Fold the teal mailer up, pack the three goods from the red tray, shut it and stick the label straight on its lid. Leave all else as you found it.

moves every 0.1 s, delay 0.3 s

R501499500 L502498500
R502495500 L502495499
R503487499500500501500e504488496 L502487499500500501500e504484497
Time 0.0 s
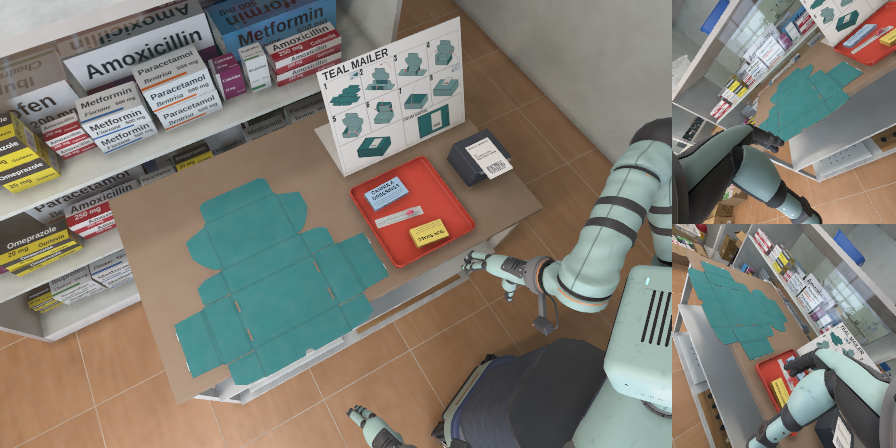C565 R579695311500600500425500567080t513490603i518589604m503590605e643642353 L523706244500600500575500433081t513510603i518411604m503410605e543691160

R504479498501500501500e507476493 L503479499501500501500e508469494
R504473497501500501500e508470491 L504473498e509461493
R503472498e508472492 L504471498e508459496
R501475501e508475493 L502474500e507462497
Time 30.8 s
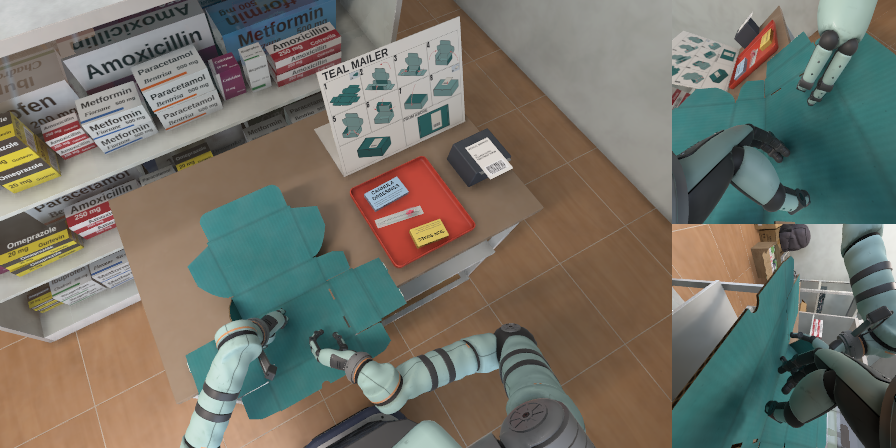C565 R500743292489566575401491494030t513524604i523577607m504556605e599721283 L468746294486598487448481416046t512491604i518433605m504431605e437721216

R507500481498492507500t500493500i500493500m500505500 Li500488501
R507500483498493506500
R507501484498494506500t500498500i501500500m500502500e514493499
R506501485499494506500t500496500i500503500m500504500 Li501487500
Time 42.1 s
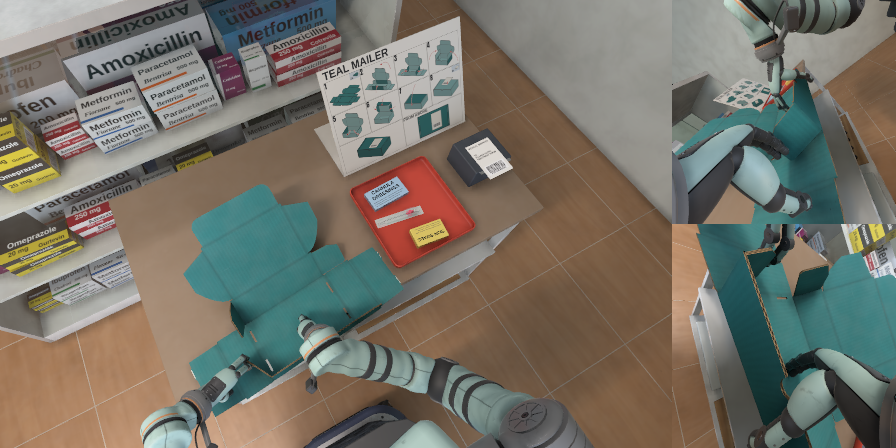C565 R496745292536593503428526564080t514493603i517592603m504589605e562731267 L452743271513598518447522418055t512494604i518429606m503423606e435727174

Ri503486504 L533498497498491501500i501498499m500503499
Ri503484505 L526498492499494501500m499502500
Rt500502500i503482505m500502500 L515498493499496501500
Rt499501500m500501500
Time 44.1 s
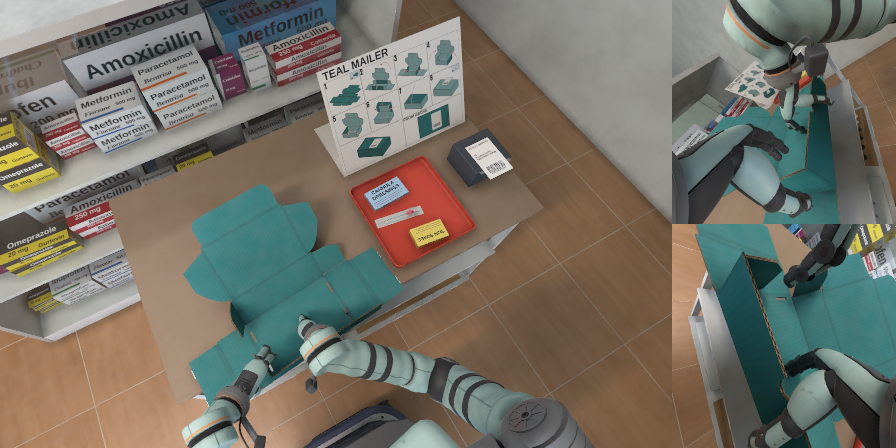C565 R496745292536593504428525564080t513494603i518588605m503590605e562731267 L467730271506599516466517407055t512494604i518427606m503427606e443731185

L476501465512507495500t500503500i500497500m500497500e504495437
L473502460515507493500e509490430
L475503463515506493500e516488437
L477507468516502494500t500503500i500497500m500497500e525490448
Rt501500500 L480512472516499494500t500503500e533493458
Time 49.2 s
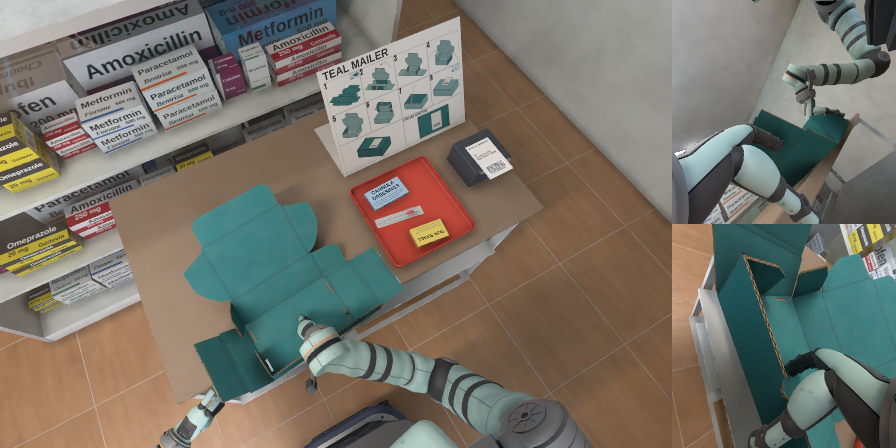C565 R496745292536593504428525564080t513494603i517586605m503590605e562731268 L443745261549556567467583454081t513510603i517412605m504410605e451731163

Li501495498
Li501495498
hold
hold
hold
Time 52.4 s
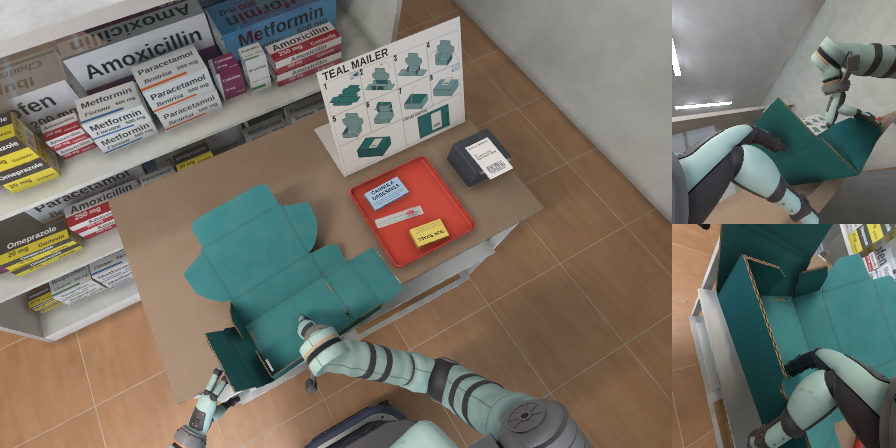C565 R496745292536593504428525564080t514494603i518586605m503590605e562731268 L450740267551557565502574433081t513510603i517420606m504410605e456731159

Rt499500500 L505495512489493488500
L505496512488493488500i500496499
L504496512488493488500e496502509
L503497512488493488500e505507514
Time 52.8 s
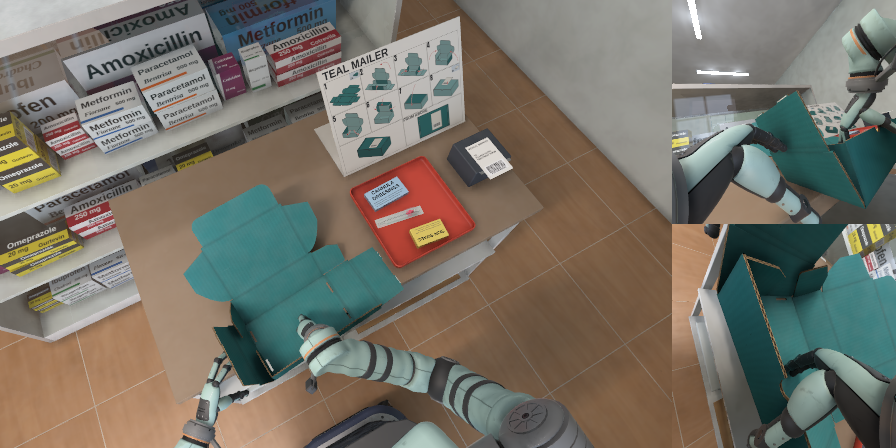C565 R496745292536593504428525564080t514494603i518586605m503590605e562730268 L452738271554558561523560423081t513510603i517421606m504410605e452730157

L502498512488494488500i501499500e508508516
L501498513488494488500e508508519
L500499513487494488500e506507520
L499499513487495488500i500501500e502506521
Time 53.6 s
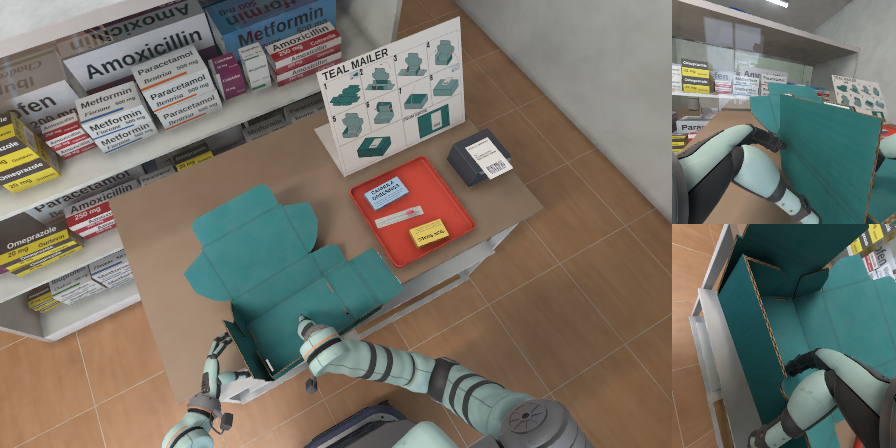C565 R496745292536593504428525564080t513493603i518584605m503590605e562731268 L453736282565557551553514416081t513510603i517419606m504410605e452733169

L486506526486498490500i501502500
L486506527486500490500i500499500
L490504522488505491500i500492499
L497501515491510493500i500491498
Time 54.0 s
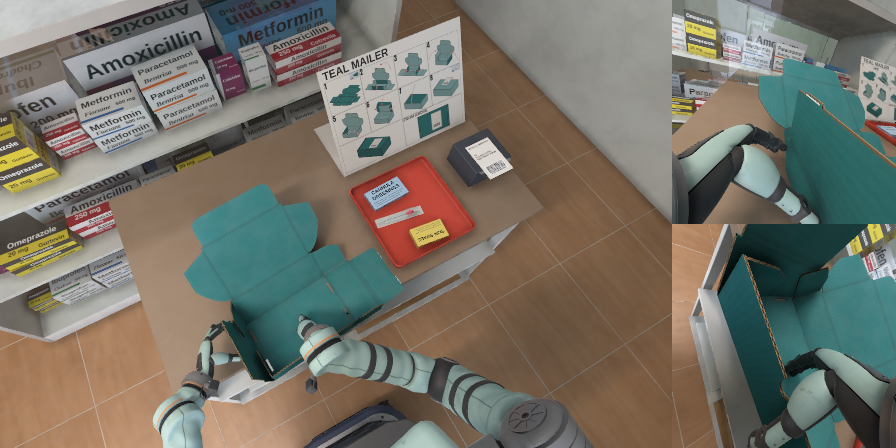C565 R496745292536593504428525564080t513493603i518584605m503590605e562731268 L449738290572554543558486420081t512511603i518421606m504410605e447733181

L503498510496514495500t503498501i500493498e486488524
L506496507500516496500i500497499e491490521
L510489497501512495500t504498501e493495508
L515482486500505493500i501497499e497500492
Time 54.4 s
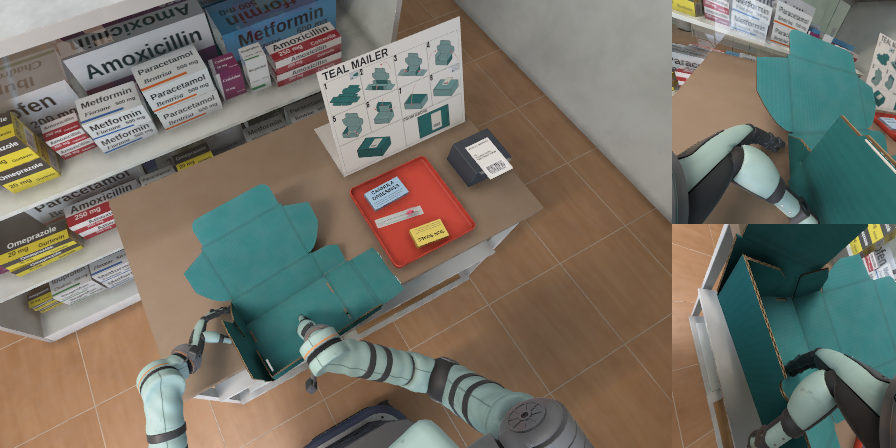C565 R496745292536593504427525564080t513493603i518584605m503590605e562731267 L445740298581550529549467419081t511512602i518414605m504410605e437727196

L517482482498497492500t504499500i501498499
L516486484495492492500t503500499i501500500
L513492490494488496500t503502499
L510496497495486501500t502503499m500502501
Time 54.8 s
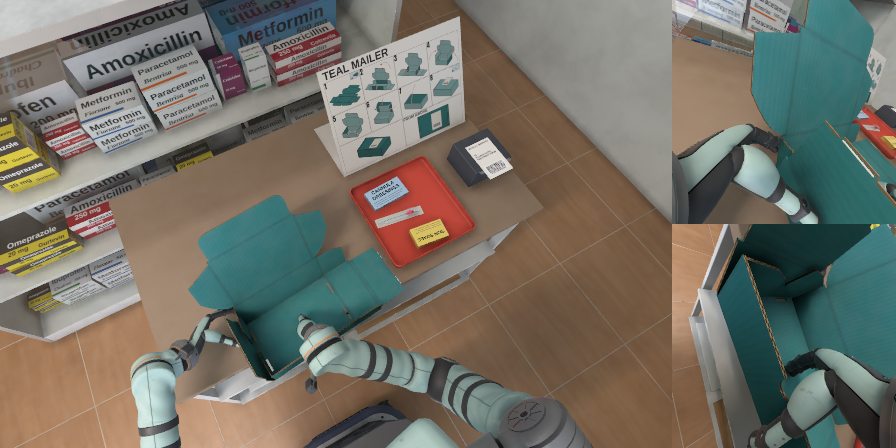C565 R496745292536593504427525564080t513493603i518584605m503590605e562731267 L449736296589543514531464412081t512510603i517410604m504410605e434725199

L509498501498487505500t502504498
L509499501501488508500t501503498
L509501501502489510500m500504502
L509502501503490512500m500504501
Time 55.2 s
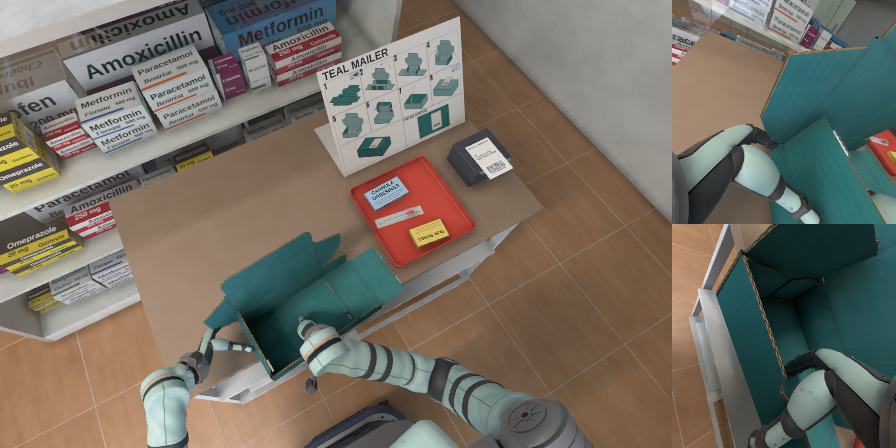C565 R496745292536593504427525564080t513493603i518583605m503590605e562731267 L455732292587540528546456423081t514512602i518411604m504407604e435727192

L508503501505493514500t500499501m500504501
Rt501501500i501491502 L507504500506497515500t498499501
L506503500504499511500m499503500
Lt494499500
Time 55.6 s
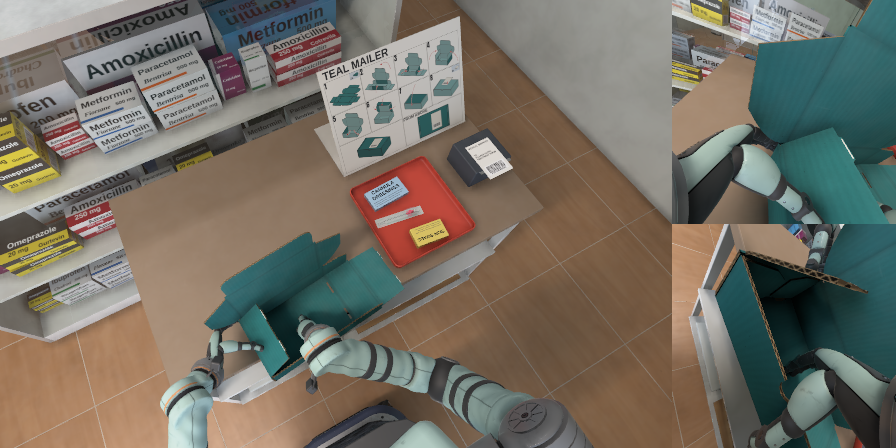C565 R496745292536593504427525564080t513493603i518583606m503590605e563731268 L456733293575551542563467429081t516515599i518411604m504410606e442731189

L504501501501500502500t493499500
Lt492499500i501501500
Ri502492501 Lt491499500m500501500
Lt490499499
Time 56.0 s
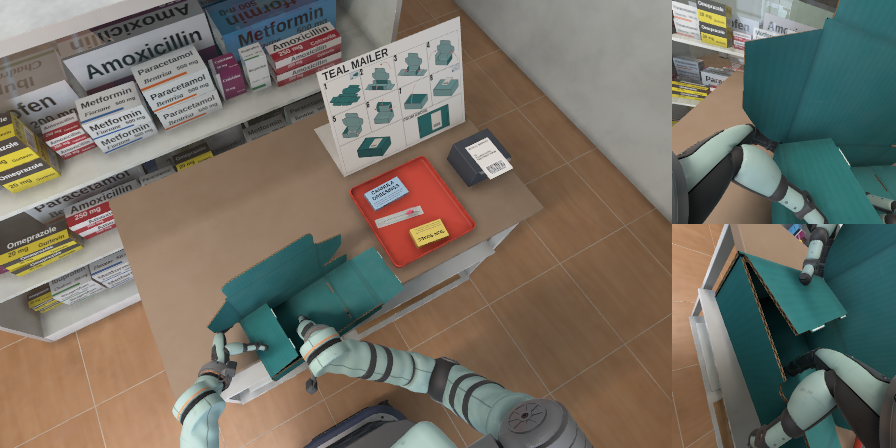C565 R496745292536593504427525564079t514494603i517582606m503590605e563731268 L457734293568557546567477429081t518515600i517410604m503412606e445732187

L503501500500499502500t489498499
L501501499497493502500
L499501498496488503500t489498500i501500500m501500500
L497500497498486506500t490498500m500499500
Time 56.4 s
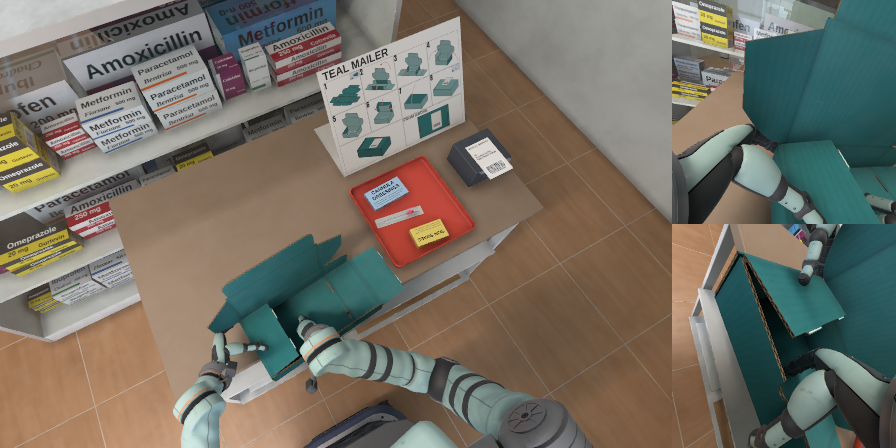C565 R496745292536593504427525564079t514494603i517582606m503590605e563730268 L457734293567557547568478430081t516515600i517411604m503412605e446732187

L498499495501486509500m500498500
L502498491505490512500i500498499
L506495489508495514500
L508493490509500514500
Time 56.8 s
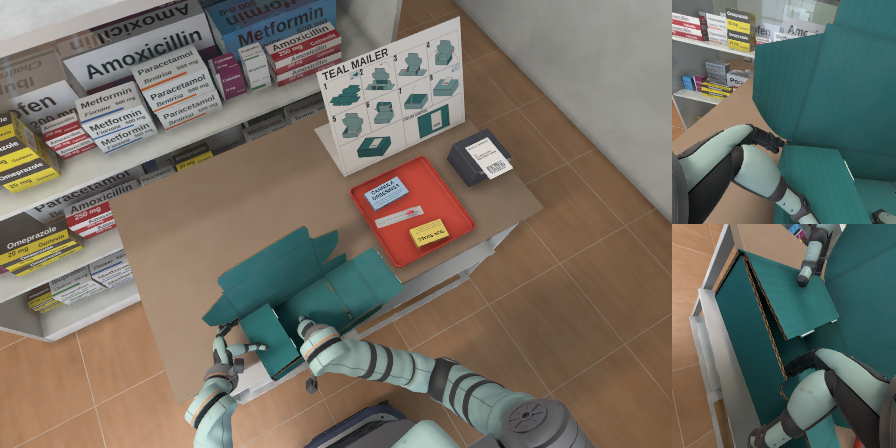C565 R496745292536593503428525564079t514494603i518583606m503590605e562730268 L456734292555562556580479444081t512516599i518413605m503412605e452734187

L507493493510505514500
L507494496509508514500
L507496498507509513500t494500499
L508499501504513510500t494501499
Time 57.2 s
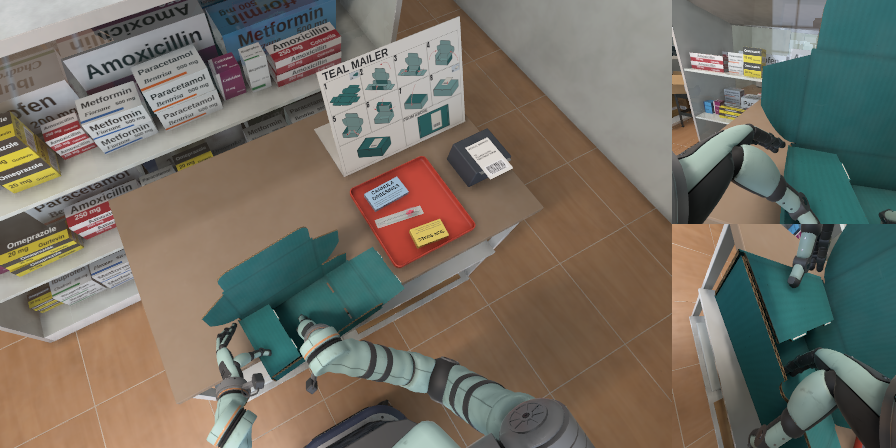C565 R496745292536593503428525564079t514494603i518583606m503590605e562730267 L457731288541563566585500447081t511513600i518414605m503410605e459736181

L507501503499516507500
Rt499500500 L506501503496516505500t495502499
L505502503493515503500t495503498
L504503504489512501500
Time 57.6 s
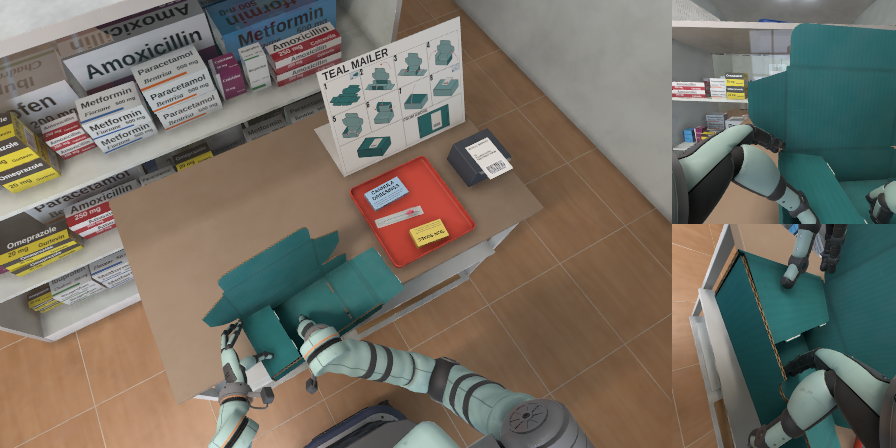C565 R496745292536593503428525564079t514494603i518583606m503590605e562730268 L460729288540564566576517437081t511511601i518414605m503410605e452734176

L503503503487511500500e469484521
L500500502488513498500
L497497501489515497500t498501499
L496496501490516498500t503499502m498503501
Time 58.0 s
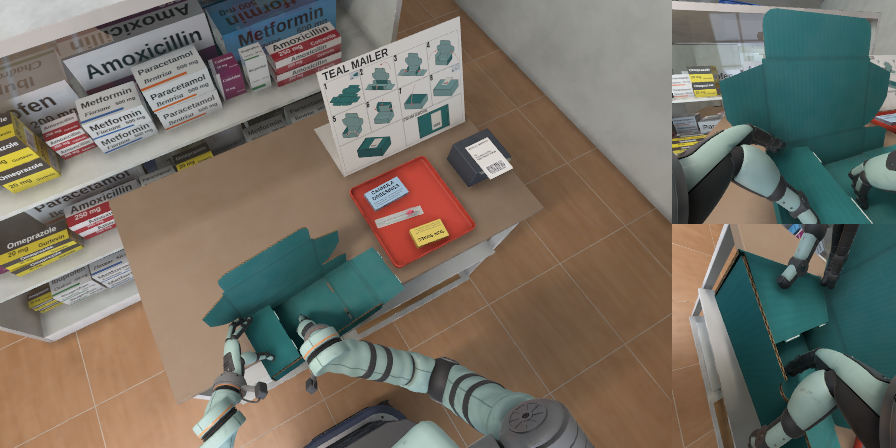C565 R496745292536593504428525564079t513494603i518582606m503590605e562730268 L463730289552572546559509420081t510512601i518414605m504409605e437728182

Rt501500500 L496497501492517500500t505498503m497504501
L496498500495518503500t505498503m497504501
L495500499497518506500t503496503i500499500m498506501
L495501500499517508500t501493503i500501501m499504501
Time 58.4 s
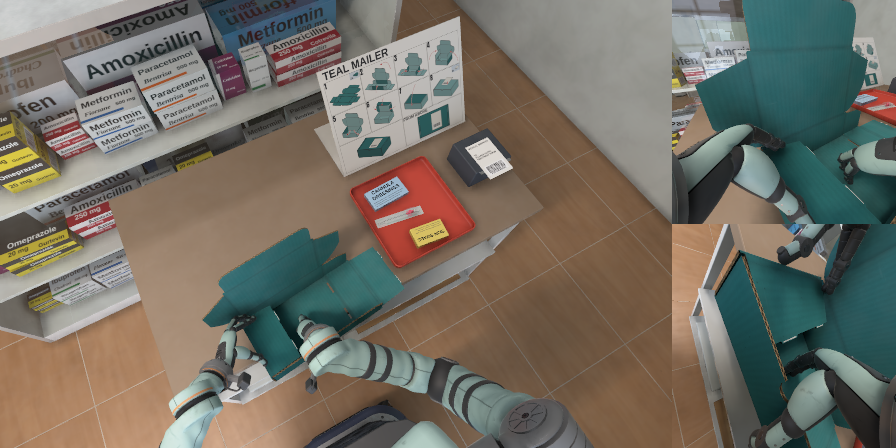C565 R496745292536593503428525564079t513494603i517582606m503590605e562731267 L462729288561576522540495408081t509512601i518414605m505408605e423719189

L496502500501516509500t501486503i499507502m499507501
L498502499504515510500t501474503i499516503m499511501
L498503499506515510500t501473502i499516502m499512501
L499503500507515509500t501469499i500519501m499514501
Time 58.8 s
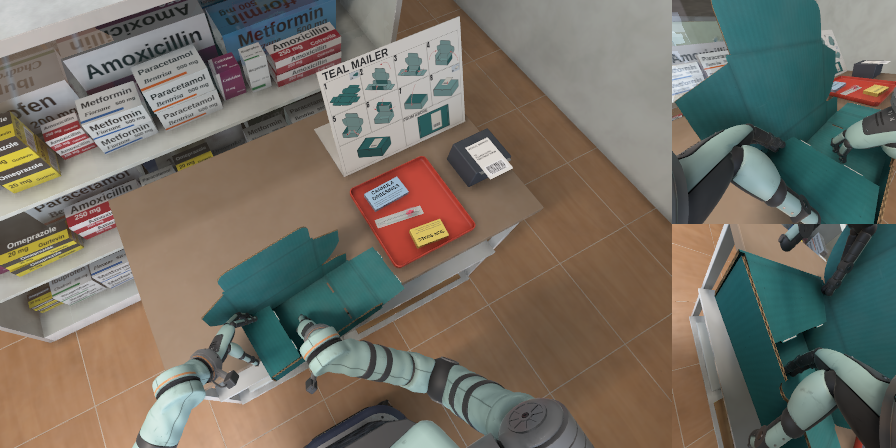C565 R496745292536593503428525564080t513494603i518582606m503590605e562731267 L460729287557582505515495401081t512507604i518415606m504410605e415710194

L499503500507514508500t501480497i500512499
L499504499507513508500t501481492i500514496m500518498
L499504499508513507500t499507498i500504497m499521499e503504498
L500505500508513506500t498518498i501495498m499521498
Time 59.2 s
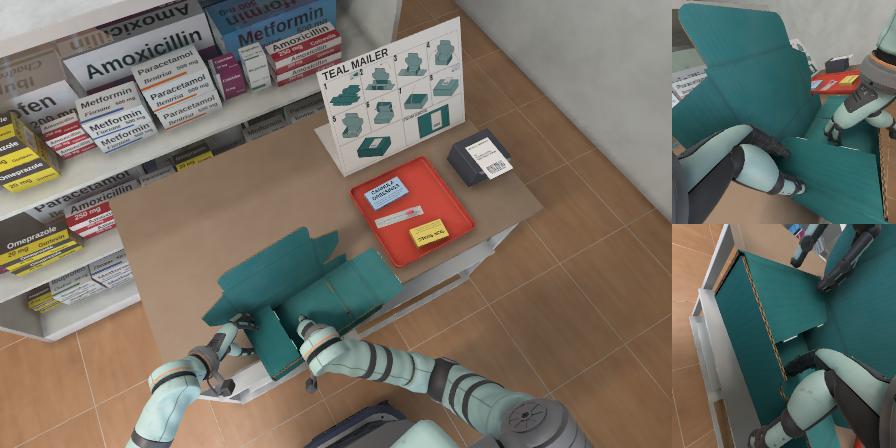C565 R496745292536593503428525564080t513494603i518582606m503590605e562731267 L458730287546589502493506400036t513476607i517435608m504419606e413708195

L501505500509514505500t498521500i501494500m499520498
L501505499509515505500t499516500i500491500m499512498
L500506498509515505500t500506501i500495500m500511498
L500506498510514504500t500505501i500493500m500505499
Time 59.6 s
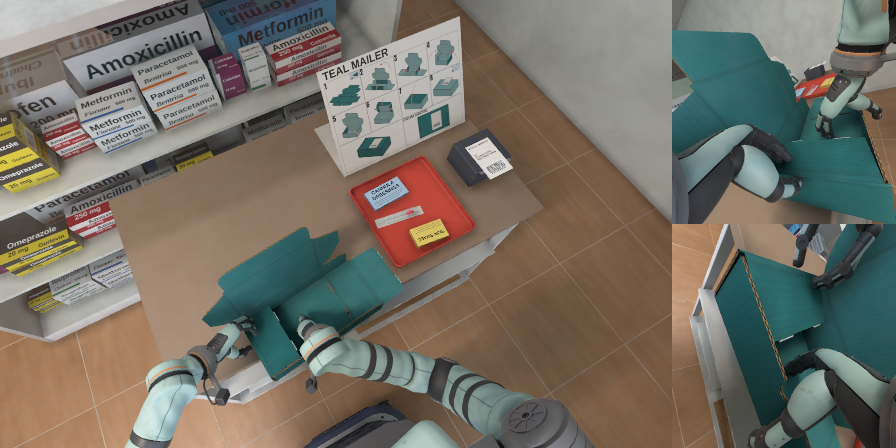C565 R496745292536593503428525564080t513494603i518582606m503590605e562731267 L458731287539592506475516404026t513475604i517442605m504431605e414709194

L501506498510514504500t500499501i500498500m500506499
L502505499510515503500m500505499
L502504500510514502500i500501500m500504500
Rt501500500 L502503500506508502500m501502500
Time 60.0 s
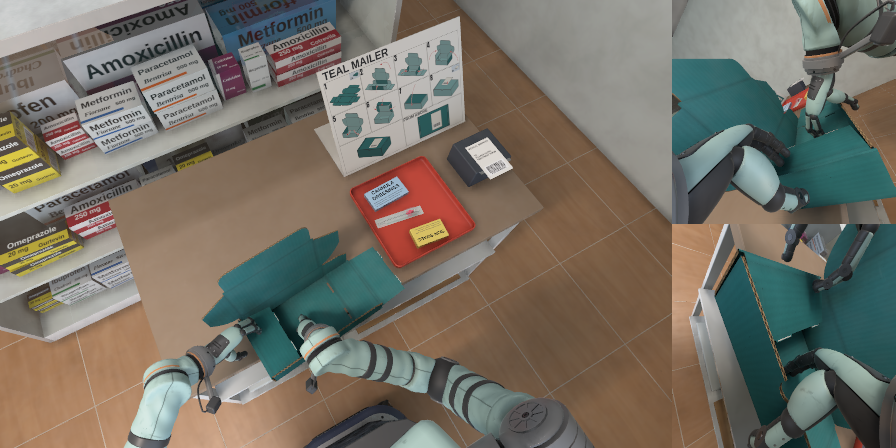C565 R496745292536593503428525564080t513494603i518582606m503590605e562731267 L458732287535593513454529416042t512489604i518434605m503437605e415710193

Lm501500501
Lm501499501
Lm501498501
Lm500497501
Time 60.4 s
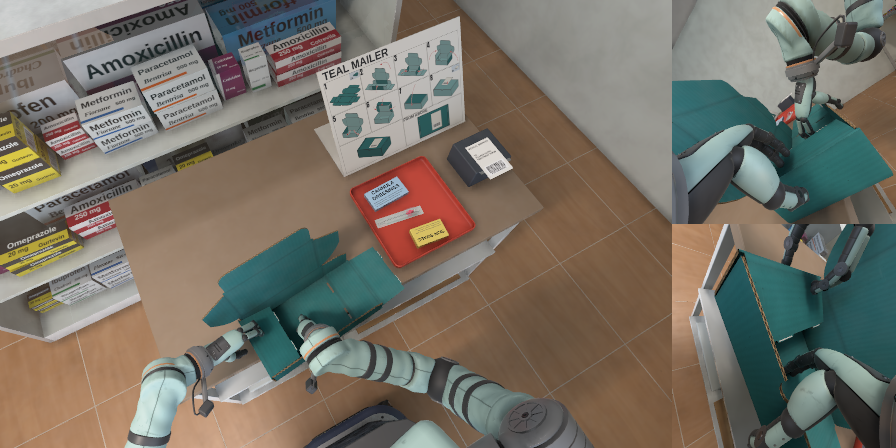C565 R496745292536593503428525564080t514494603i518582606m503590605e562731267 L458733287534592520439538430040t512488605i518433605m503439604e417712193

L500502501502503500500t500499500m500500501
L500503503506507498500t501494500i500503500
L501504505509511498500t501493499i500504500m500502500
L501505506510512500500t500493499i500504500
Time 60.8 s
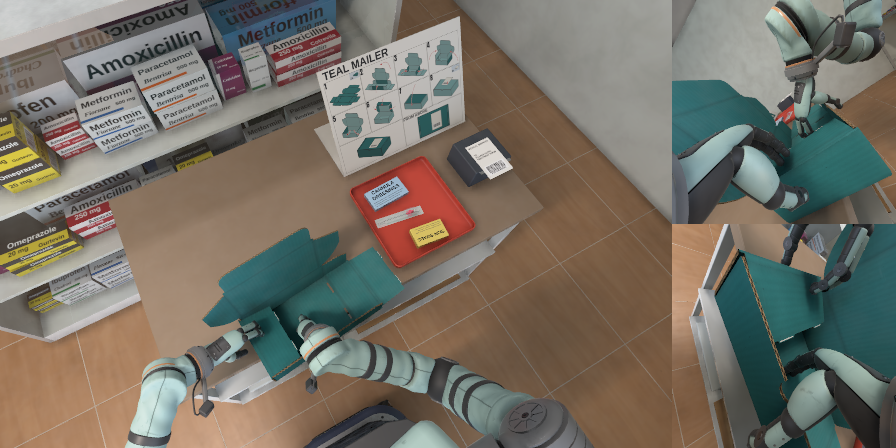C565 R496745292536593503428525564080t514494603i518582606m503590605e562731267 L458733287535592520438538431041t512488605i518433605m504437605e417712193

L501506506506510503500t500497500
L503507505500506508500t500498500
L504509504494503513500
L504511503491501515500
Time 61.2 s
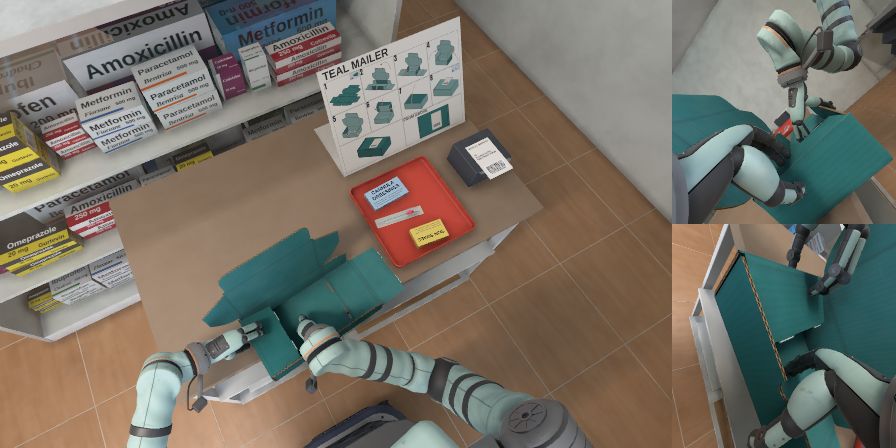C565 R496745292536593503428525564080t514494603i518582606m503590605e562731267 L458735289540588525430547447032t513481604i518437605m504437605e420715195

L503515502490500515500
L501521501491500514500
L500520501493500511500
L500510501496500506500t500496499i500505499m500505500
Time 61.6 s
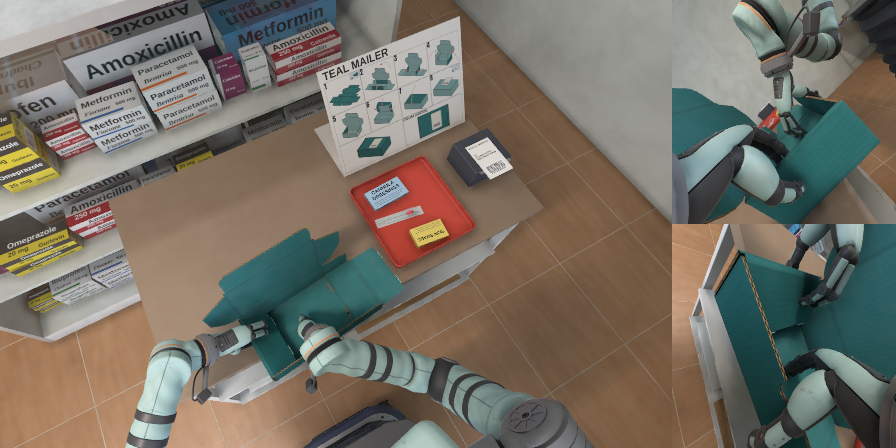C565 R496745292536593503428525564080t514494603i518582606m503590605e562731267 L459739290524596516420529447032t513481604i518437605m504437605e417711201

hold
Lm500505500
Lt500497500i500503500m500504500
Lt500496500i500503500
